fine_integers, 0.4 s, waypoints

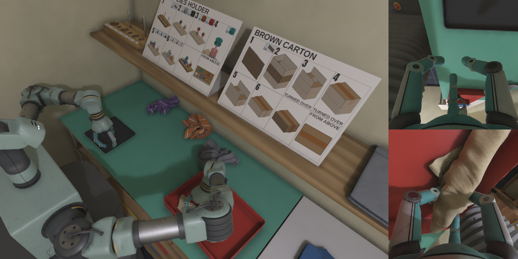R 434 -279 39, -40 1 -91, -91 3 40, 25, tips 0 -27 145, 11 15 144, -10 12 142. L 373 238 101, 2 -29 -96, 83 54 -15, 39, tips 0 27 146, 24 -14 147, -24 -14 147. Base. Camera 47 -579 1043, 53 46 -71, 70 -71 6
43444,-27855,3899,19578,-20316,-4279,2464,0,-2667,14528,1135,1494,14417,-971,1210,14205,37270,23825,10068,13792,26195,-3761,3934,0,2744,14635,2424,-1434,14707,-2380,-1360,14676,0,0,0

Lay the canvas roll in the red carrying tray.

43371,-27881,3548,18119,-18724,-6389,952,0,-1339,14077,436,249,13821,-718,364,13900,37301,23793,10070,13794,26197,-3770,3931,0,2742,14633,2370,-1414,14701,-2327,-1394,14668,6,14,3
